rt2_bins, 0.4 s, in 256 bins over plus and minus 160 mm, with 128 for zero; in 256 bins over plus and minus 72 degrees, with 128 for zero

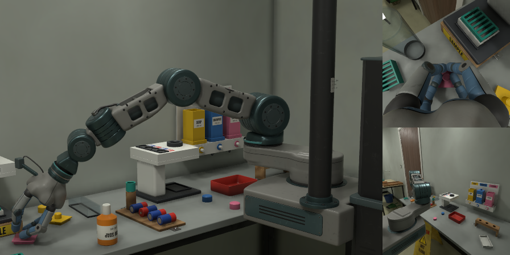R 526 609 42, 39 48 -79, 19 -88 -44, 14, tips 0 -8 158, 12 0 158, 0 25 157, -25 0 157. Base. Camera -803 1274 528, 71 -68 -16, -69 -72 -1

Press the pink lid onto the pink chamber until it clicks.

0 134 94 157 128 128 126 254 128 127 128 128 128 128 128 128 128 128 128 128 128 128 128
